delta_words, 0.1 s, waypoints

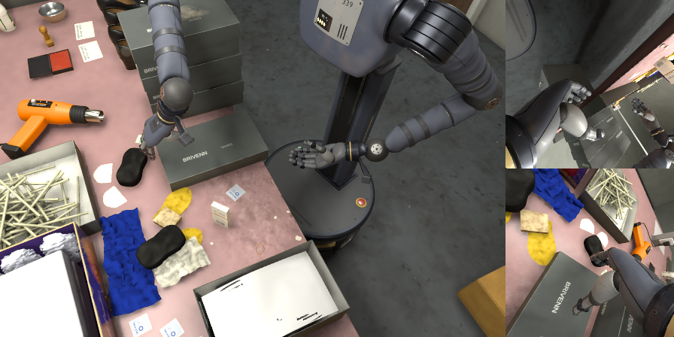R -220 805 622, 20 94 28, -92 27 -27, 96, tips 15 -12 123, 21 106 124, 4 106 125, -13 107 122, -28 104 102. L 148 881 667, -92 -38 10, 38 -93 -4, 78, tips 15 0 124, 21 -93 125, 4 -93 125, -12 -94 122, -28 -94 107. Camera 1678, 1 82 57, 100 -1 0

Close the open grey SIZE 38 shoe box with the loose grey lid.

R right 1 near 1 tipaway 0t500500500 L left 6 down 3 away 8 tipaway 0 close 1t500500500m500501500r500500500l500499500
